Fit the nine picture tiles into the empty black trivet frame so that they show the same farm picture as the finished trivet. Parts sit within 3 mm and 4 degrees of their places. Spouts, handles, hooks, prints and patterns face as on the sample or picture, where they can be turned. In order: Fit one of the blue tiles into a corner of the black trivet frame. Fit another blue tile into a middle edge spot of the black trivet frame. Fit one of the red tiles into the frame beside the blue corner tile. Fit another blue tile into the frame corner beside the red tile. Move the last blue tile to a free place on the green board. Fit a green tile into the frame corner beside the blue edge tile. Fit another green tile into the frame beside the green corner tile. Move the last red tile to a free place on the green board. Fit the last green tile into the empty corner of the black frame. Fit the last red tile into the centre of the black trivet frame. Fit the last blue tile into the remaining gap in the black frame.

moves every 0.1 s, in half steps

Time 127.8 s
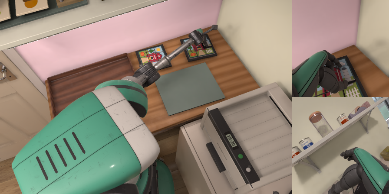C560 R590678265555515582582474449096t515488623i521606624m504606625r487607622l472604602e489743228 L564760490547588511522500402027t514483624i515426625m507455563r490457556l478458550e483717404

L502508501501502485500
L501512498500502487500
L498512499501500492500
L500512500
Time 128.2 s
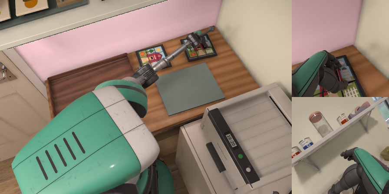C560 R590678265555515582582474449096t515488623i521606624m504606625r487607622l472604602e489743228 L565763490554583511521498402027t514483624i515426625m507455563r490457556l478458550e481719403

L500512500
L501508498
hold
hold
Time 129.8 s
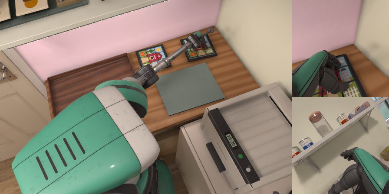C560 R590678265555515582582474449096t515488623i521606624m504606625r487607622l472604602e489743228 L565764490554583511521499402036t514488624i515419626m507456565r490458557l478460552e481719403

Li500496500m500500506r500501504l500501503
L500498500t500502500i500495499m499500506r500501507l501500506
L500488500t500508500i500490499r500501505l501501504
L500474500t500512500i500489500r500501503l501500504
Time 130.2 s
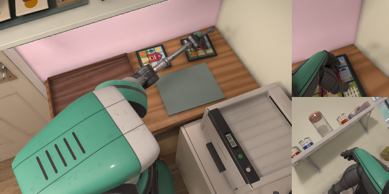C560 R590678265555515582582474449096t515488623i521606624m504606625r487607622l472604602e489743228 L565764490554583511522499402041t515491625i515412625m506456573r490459564l479461558e481719403

L498454499i500493500m500500501r500500502
L499438497r500500501l500500501
L496428494501500496500
L493428491501500490500
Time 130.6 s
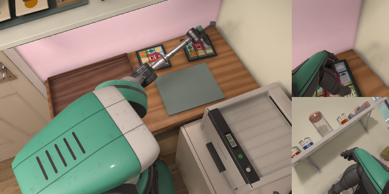C560 R590678265555515582582474449096t515488623i521606624m504606625r487607622l472604602e489743228 L565754490555583511522499402054t515500625i515405625m506456574r490460566l479461559e479718405

L488436485504500482500
L484448479506502477500e452522491
L482468474508502473500e447532481
L480486474508500473500
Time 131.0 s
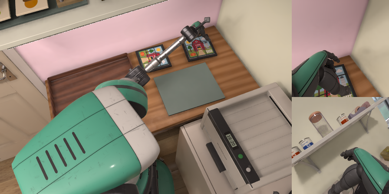C560 R590678265555515582582474449096t515488623i521606624m504606625r487607622l472604602e489743228 L562741487565574514521499402054t515501625i515405625m506456574r490460566l479461559e469723403

L482498479507500475500
L485502482506500479500
L491504488503500486500
L496502494
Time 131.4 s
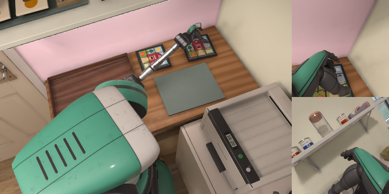C560 R590678265555515582582474449096t515488623i521606624m504606625r487607622l472604602e489743228 L559740483577562517521500402054t515501625i515405625m506456574r490460566l479461559e463729397

L498498499501500496500
hold
L500502500500500500500
hold
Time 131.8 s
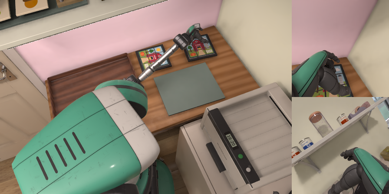C560 R590678265555515582582474449096t515488623i521606624m504606625r487607622l472604602e489743228 L559740482578560517521500402054t515501625i515405625m506456574r490460566l479461559e463730396

hold
hold
hold
hold
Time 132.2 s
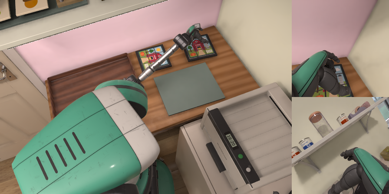C560 R590678265555515582582474449096t515488623i521606624m504606625r487607622l472604602e489743228 L559740482578560517521500402054t515501625i515405625m506456574r490460566l479461559e463730396

hold
hold
hold
hold
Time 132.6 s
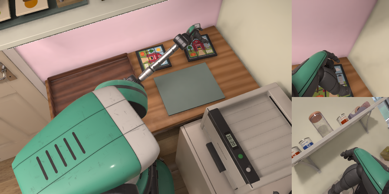C560 R590678265555515582582474449096t515488623i521606624m504606625r487607622l472604602e489743228 L559740482578560517521500402054t515501625i515405625m506456574r490460566l479461559e463730396

done
